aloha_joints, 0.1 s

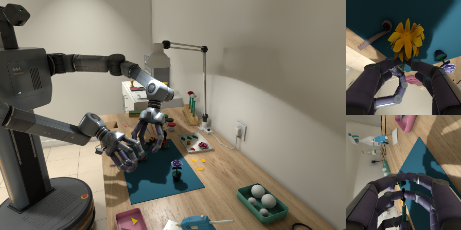R joints 92 31 -124 99 13 -56 -69, 807 -45 90, 86 2 -50, -50 -1 -86, 0, tips 22 0 168, 22 14 169, -22 10 160, -22 -10 160. L joints 91 27 -109 52 -49 62 22, 793 47 113, 8 -49 -87, 99 16 0, 1, tips 22 11 174, 22 -9 174, -22 -39 178, -22 41 178. Torso joints 547. Camera 1266 -674 599, -41 84 -36, 90 44 1
[1.596, 0.480, -1.905, 0.915, -0.856, 1.082, 0.388, 0.00, 0.022, 0.011, 0.174, 0.022, -0.009, 0.174, -0.022, -0.039, 0.178, -0.022, 0.041, 0.178, 1.611, 0.539, -2.170, 1.724, 0.234, -0.982, -1.198, 0.00, 0.022, 0.000, 0.168, 0.022, 0.014, 0.169, -0.022, 0.010, 0.160, -0.022, -0.010, 0.160, 0.547]

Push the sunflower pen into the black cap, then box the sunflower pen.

[1.596, 0.480, -1.905, 0.916, -0.856, 1.082, 0.389, 0.00, 0.022, -0.018, 0.157, 0.022, 0.032, 0.146, -0.022, -0.039, 0.178, -0.022, 0.042, 0.178, 1.608, 0.522, -2.164, 1.718, 0.242, -0.991, -1.198, 0.00, 0.022, 0.014, 0.159, 0.022, -0.001, 0.163, -0.022, 0.000, 0.154, -0.022, 0.000, 0.154, 0.547]
